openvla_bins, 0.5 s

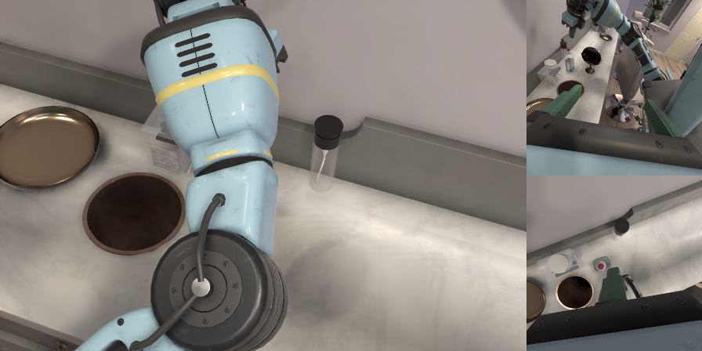R -8 -94 805, 28 47 83, 86 27 -44, 0. L -488 -110 639, 83 55 14, -32 66 -68, 110. Camera 808, 2 -63 -77

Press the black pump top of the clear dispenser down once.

182 129 176 147 163 119 0 128 128 128 128 128 128 255
